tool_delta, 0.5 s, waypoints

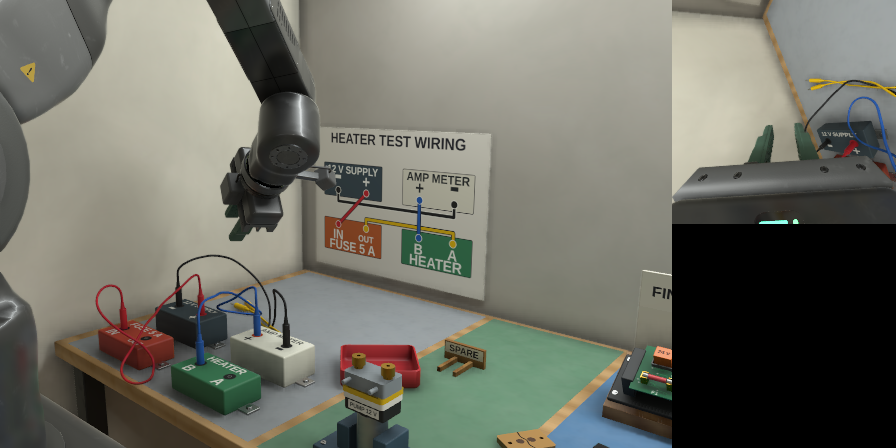R -152 188 930, -42 63 66, 22 77 -60, 30. Base. Camera 347, 0 20 98, 100 0 0

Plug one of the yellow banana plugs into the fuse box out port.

R528458555502495560500
